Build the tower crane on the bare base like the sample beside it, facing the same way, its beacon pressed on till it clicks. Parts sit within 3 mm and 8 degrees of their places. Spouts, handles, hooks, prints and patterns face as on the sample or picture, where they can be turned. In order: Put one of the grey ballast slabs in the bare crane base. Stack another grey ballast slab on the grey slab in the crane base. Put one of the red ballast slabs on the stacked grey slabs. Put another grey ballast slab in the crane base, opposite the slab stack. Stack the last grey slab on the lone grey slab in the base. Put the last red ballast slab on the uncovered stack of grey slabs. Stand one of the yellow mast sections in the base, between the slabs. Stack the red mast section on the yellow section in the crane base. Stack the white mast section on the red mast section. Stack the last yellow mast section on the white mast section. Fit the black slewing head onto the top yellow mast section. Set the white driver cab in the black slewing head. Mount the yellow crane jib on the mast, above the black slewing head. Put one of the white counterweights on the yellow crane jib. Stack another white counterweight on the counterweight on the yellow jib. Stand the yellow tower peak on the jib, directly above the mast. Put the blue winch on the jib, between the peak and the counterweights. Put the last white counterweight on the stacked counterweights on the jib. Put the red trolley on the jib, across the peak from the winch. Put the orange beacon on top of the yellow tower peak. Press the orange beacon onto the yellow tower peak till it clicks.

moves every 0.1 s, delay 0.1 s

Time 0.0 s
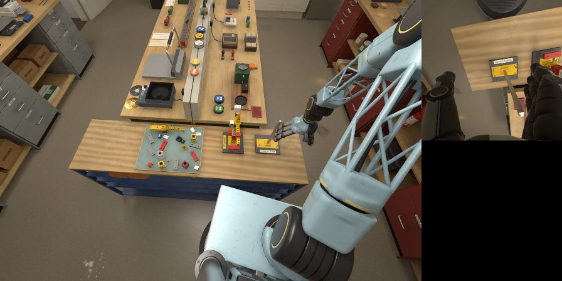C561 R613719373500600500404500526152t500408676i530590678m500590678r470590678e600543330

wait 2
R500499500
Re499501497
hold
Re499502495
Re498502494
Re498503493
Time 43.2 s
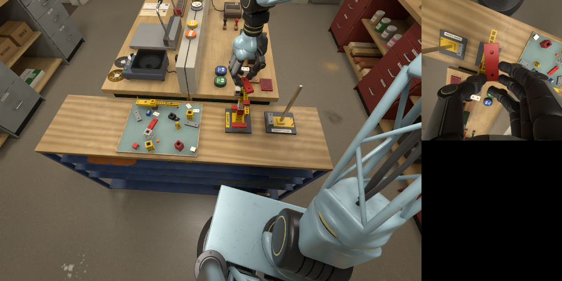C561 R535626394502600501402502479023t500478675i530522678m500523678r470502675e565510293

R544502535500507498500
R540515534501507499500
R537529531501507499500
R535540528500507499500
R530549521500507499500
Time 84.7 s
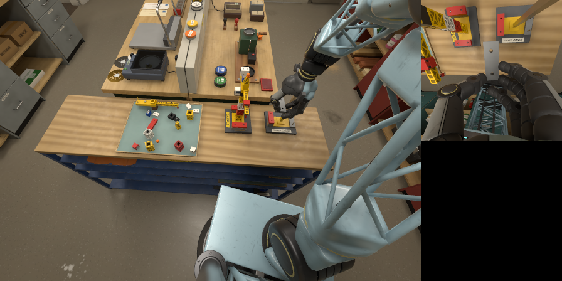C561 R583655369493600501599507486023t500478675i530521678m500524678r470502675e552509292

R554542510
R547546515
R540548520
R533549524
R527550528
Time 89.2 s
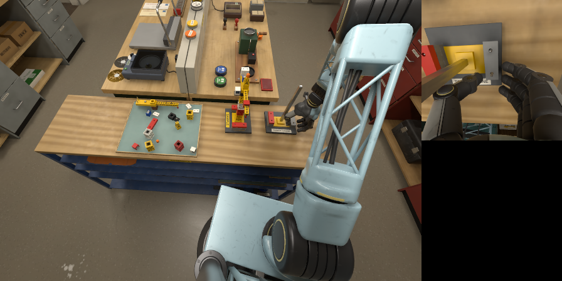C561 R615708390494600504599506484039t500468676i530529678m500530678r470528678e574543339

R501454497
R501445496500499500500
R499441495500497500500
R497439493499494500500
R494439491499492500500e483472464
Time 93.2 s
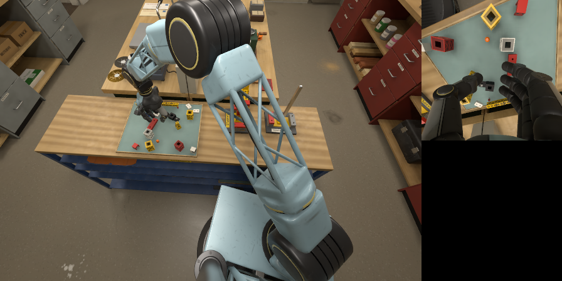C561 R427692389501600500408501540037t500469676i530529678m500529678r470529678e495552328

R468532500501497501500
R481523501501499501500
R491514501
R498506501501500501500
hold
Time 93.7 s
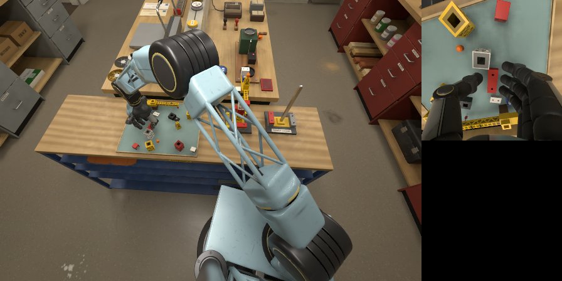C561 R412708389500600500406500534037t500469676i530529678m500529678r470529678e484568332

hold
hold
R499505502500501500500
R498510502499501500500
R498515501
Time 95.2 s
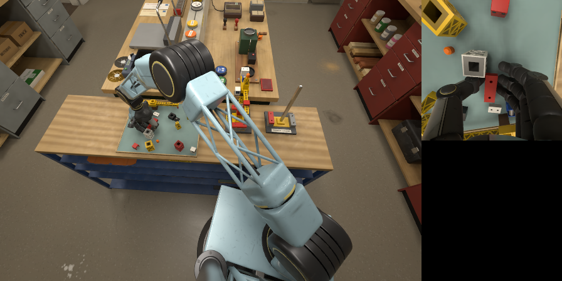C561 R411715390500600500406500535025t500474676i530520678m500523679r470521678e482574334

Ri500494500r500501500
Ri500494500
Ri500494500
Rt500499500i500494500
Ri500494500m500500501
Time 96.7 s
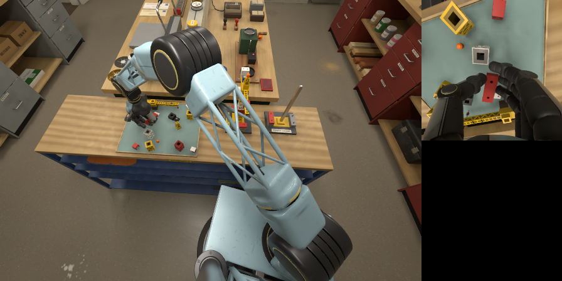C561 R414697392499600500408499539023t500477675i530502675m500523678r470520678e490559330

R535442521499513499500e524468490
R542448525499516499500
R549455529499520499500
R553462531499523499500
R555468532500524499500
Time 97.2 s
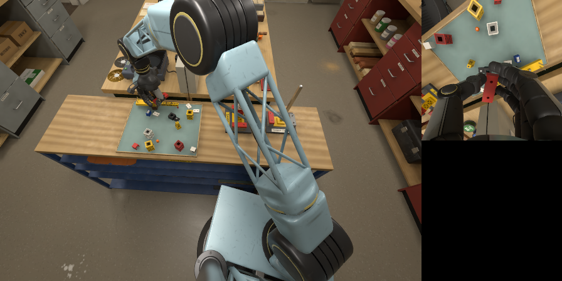C561 R436668405500600499424500565023t500477675i530502675m500523678r470519678e504544327

R558473533500524499500
R560478532499525499500
R561482532499525500500
R562486532500525500500
R563488531500524499500
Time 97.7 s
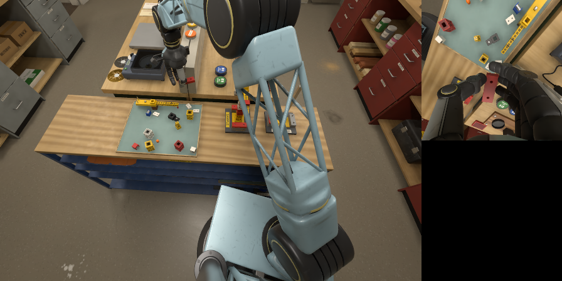C561 R465656421500600498457501590023t500477675i530502675m500523678r470519678e515540328

R564490530499524499500
R565493529499525499500
R566496528500525500500
R566497526500524500500
R567499523500524499500
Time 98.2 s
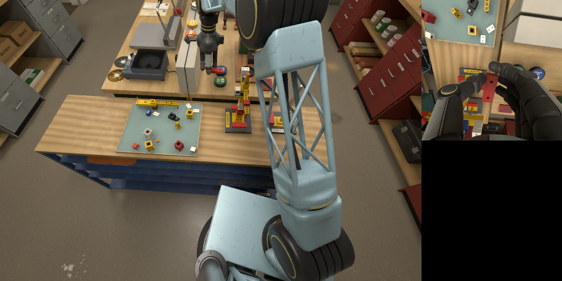C561 R504652438499600498508503600023t500477675i530502675m500523678r470519678e530541335

R568501521500524499500
R569503517500525500500
R570504514500525500500
R570507509500524500500
R570509506500524500500
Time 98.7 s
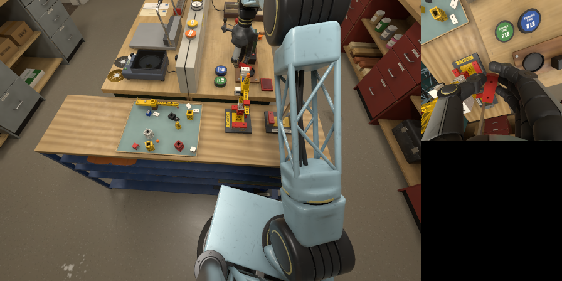C561 R538653448498600497549503587023t500477675i530502675m500523678r470519678e540544340

R570512501500524500500
R569515496500525500500e521506507
R568519489499525500500e520504505
R565523484500524500500e521502503
R562526478500524500500
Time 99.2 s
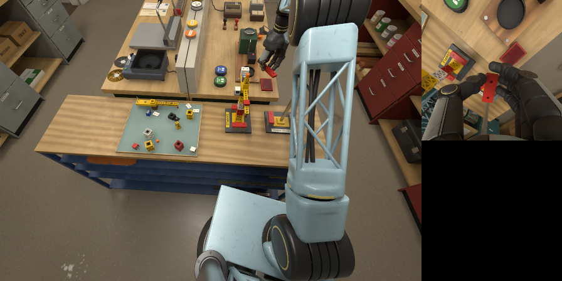C561 R576660447496600498583505556023t500477675i530502675m500523678r470519678e553547344

R558529472500523500500
R552533467500521499500
R546537463500519499500
R539541459500515500500
R533543456500512500500
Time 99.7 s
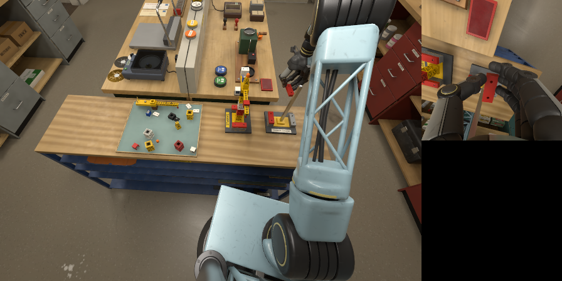C561 R609680429495600500599505514023t500477675i530502675m500523678r470519678e566547344

R525543456500508500500
R518540459500505500500
R510530470
R505518481499501499500
R502508492
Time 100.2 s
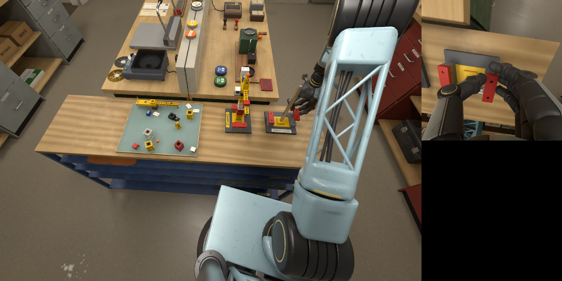C561 R619701409494600501600506503023t500477675i530502675m500523678r470519678e573548344

R500502498
R500500500500500500500
hold
R499499500
R495499501500497500500
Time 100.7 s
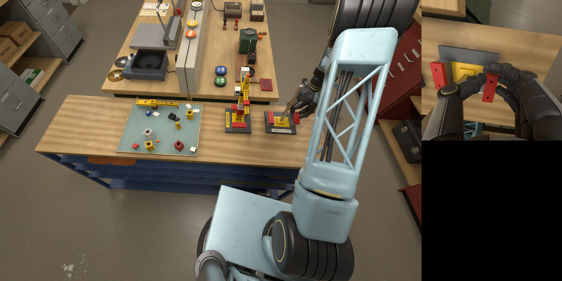C561 R619702407495600500600505502023t500477675i530502675m500523678r470519678e573548344

R490500502500495500500
R492502502500496500500
R497504501
R501505500
R501505499
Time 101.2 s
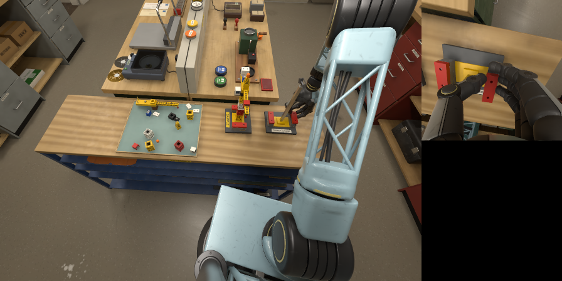C561 R616703408495600500600505507023t500477675i530502675m500523678r470519678e573549345

R500507499
R500508500
R500506500
hold
Rm500488496r500492498
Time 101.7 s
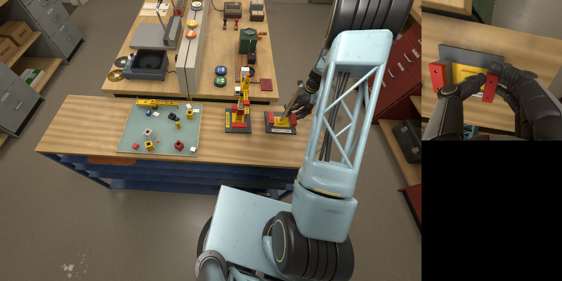C561 R617706408495600500600505507023t500477675i530502675m500523678r470519678e573551346

hold
Rt500510496m500491497r500494498
Rt500503499m500497499r500498499
Rt500499500m500501500r500501500
Ri500501500
Ri500502500m500501500r500501500
Rt500499500m500501500r500501500
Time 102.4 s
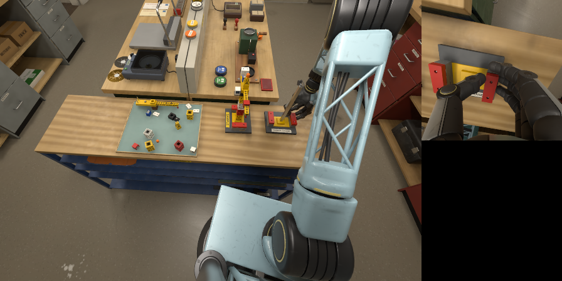C561 R617706408495600500600505507026t500475675i530502674m500524678r470520678e573551346

Rt500497500i500504500m500503500r500503500
Rt500492500i500511502m500507500r500508500
Rt500491500i500517503
Rt500494500i500519503m500504500
Rt500498500i500516502m500500499
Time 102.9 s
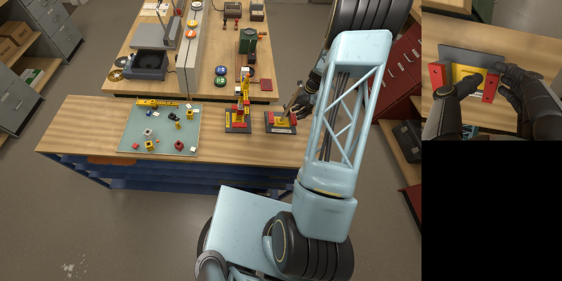C561 R616707408495600500600505507041t500467675i530518677m500531678r470528678e573551346

Rt500501500m500498500
R500499500t500502500i500506500
R501495500
R502490500
R501486502
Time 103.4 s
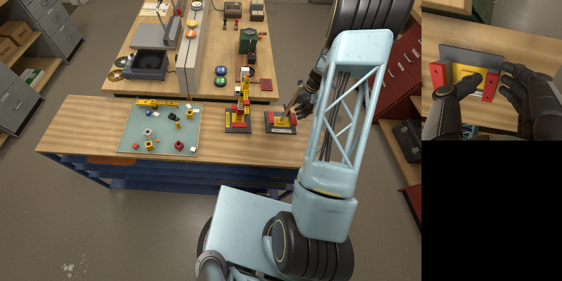C561 R617705408495600500600505507038t500468675i530529678m500529678r470529678e573550345

R500484505
R500480510
R500477514
R499481513
R499488509
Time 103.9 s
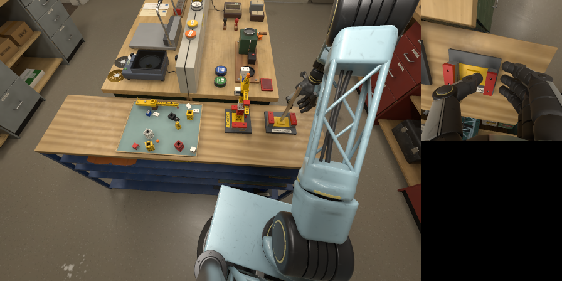C561 R617695413495600500600505507038t500469675i530529678m500529678r470529678e571547343

R500494504
R500498501
hold
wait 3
Rt500497502i500505502m500503501r500505502
Rt500482506i500523505m500517505r500523505
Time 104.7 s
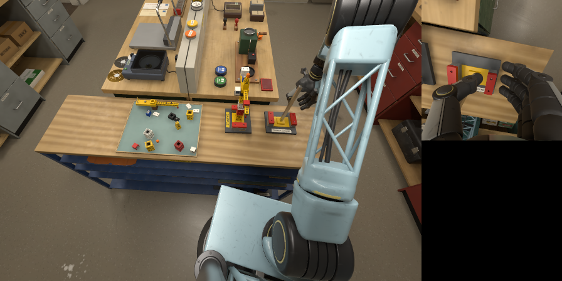C561 R617692414495600500600505507038t500469675i530529678m500529678r470529678e571546343

Rt500460506i500557501m500539505r500554501
Rt500446500i500580484m500550500r500580484
Ri500571475m500545495r500572476
Rt500474495
Rt500485495i500519487r500519487
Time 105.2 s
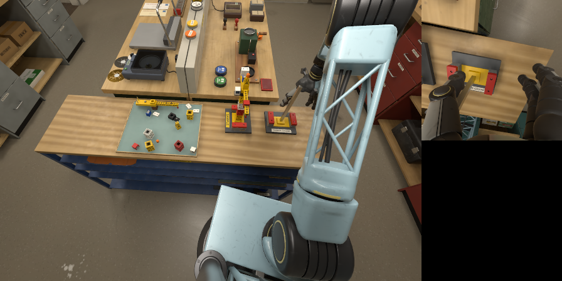C561 R617693414495600500600505507133t500422681i530605671m500578682r470604671e571546343

Rr500507494
Ri500504497
R500497502t500501499i500501499m500497500
R499491506t500506500m500493500
R494482512t500509500m500490500
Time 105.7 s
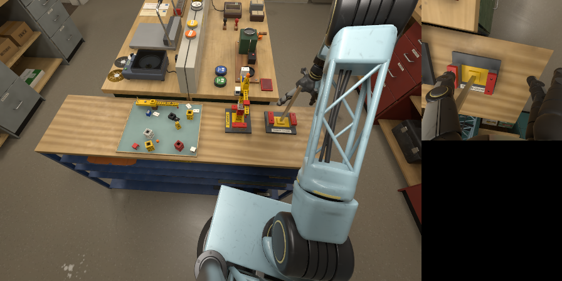C561 R617692415495600500600505507152t500408676i530625657m500589678r470624657e570546343

R486472520499500500500t500510499m500490499
R475467526499499500500t500509499m500490499
R463468529498499500500t500508499m500490499
R454472527497499500500t500507500m500489500e470501503
R447477524497498499500t500507500m500489500
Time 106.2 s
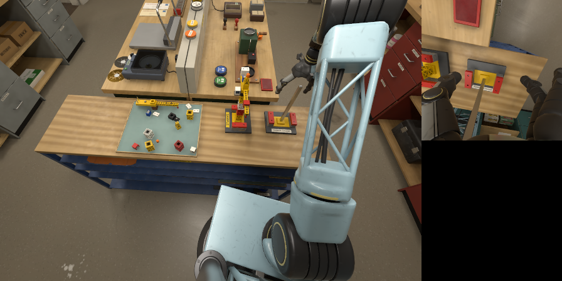C561 R606678426495600498600506508128t500422676i530624657m500573678r470624657e563544342

R443483522496497499500t500507500m500488501
R442486519496497499500t500507500m500488501
R441490517495497500500t500508499m500488500
R439492514495497500500t500508500m500488500
R439494513495497499500t500509500m500489500
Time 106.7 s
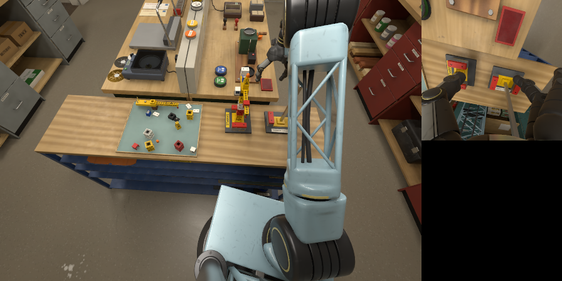C561 R575668437496600491599505512101t500432676i530624657m500556678r470624657e546548345

R439494511495497499500t500509500m500489500
R438496508495497499500t500510500m500489500
R438496506495497499500t500510500m500488500
R438496503495497499500t500510500m500489500
R438496500496497499500t500509500m500495500
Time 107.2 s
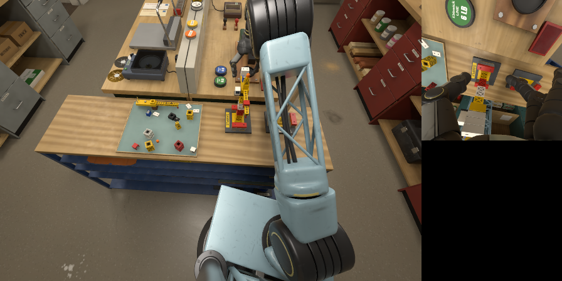C561 R538665443500598480598503518069t500445676i530624657m500538678r470624657e528557348

R438498495496497499500t500510500m500496500
R439499489495497499500t500511500
R441502483495497499500t500512500
R443503477495497499500t500503500m500498500e470506492
R445505471495497499500t500504499i500498502m500492498r500498502e470504489
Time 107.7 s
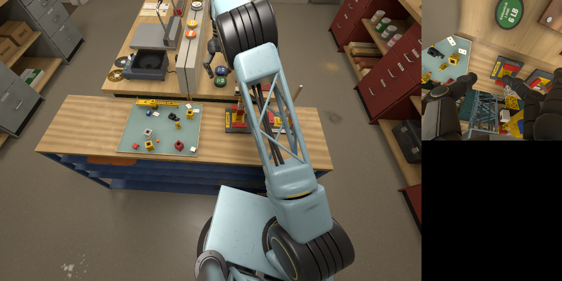C561 R508665438504596473597502522052t500458676i530624657m500533678r470624657e516562347

R448509467495497499500t500502500i500501500m500500499r500501500e472501487
R452512464495497499500t500505500m500501500
R453513462495497499500t500505500m500504501
R454515461495497498500t500504499i500499501m500495499r500499501
R455516460495497498500t500509498i500496503m500484496r500496503
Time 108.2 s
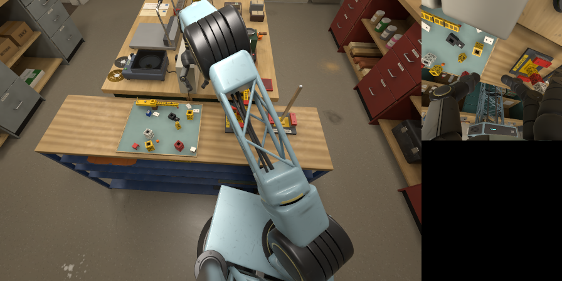C561 R477671418509593464596502528044t500464676i530624658m500531678r470624657e498562338

R456518460495497498500t500501500i500501499m500501500r500500499
R456518460495497498500
R456519460495497499500
R457519459495498499500i500501499m500505501
R458519459496498498500r500501500
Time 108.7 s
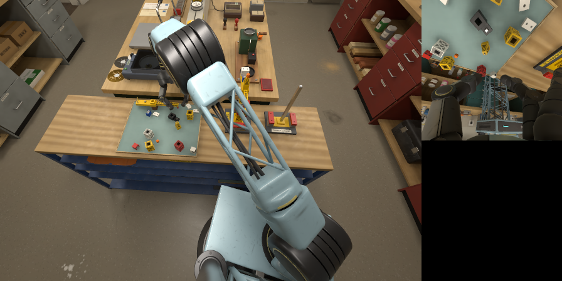C561 R452681395514589456594501534041t500466676i530625657m500531678r470624657e485566331

R457520459496498498500
R457521459497498499500
R459521459498498500500
R461520461498499500500
R464518465e479512485
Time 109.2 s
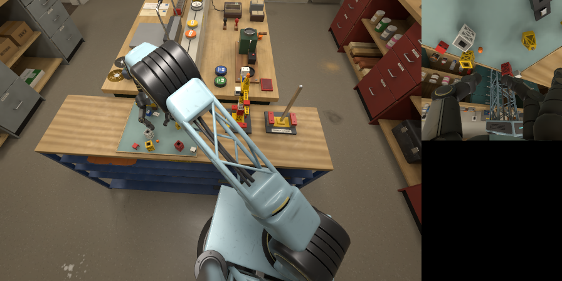C561 R431691375519586452593500537043t500466676i530625657m500532678r470625657e474572325

R472516472499500500500
R482511481
R492505490
R498502496
hold
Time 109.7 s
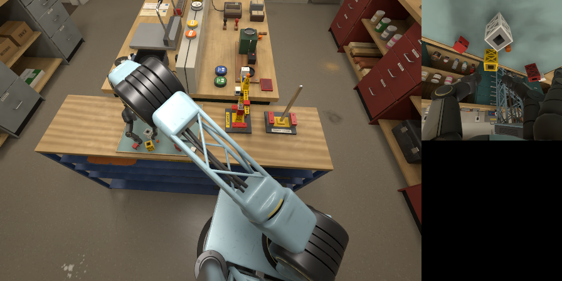C561 R418698361519585451593500537043t500466676i530625657m500532678r470625657e466577319

hold
hold
R501504498
R501509496500500501500
R501515497
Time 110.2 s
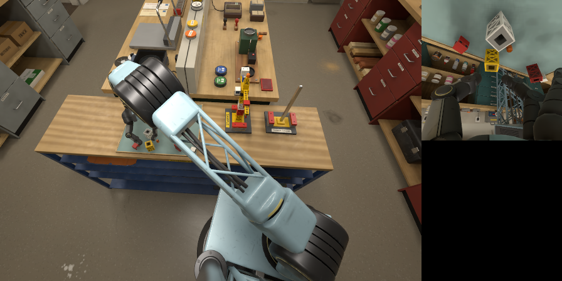C561 R418700361519585451593501537043t500466676i530625657m500532678r470625657e466577319

R500517500
R500517501
R500513500
R501509499
R501505500t500501500m500499500
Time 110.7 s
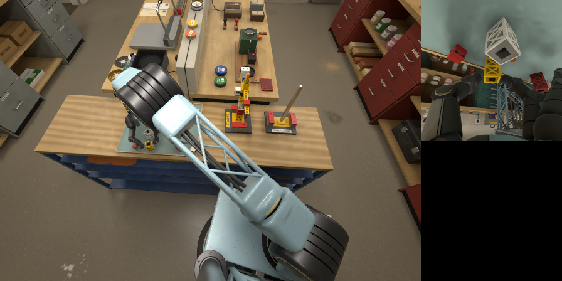C561 R418708360518585451593501537043t500466676i530625657m500532678r470625657e465581321

R500503500t500505500m500495500
R500501500
Rm500495500
Rt500505500m500495500
Rt500505500m500495500
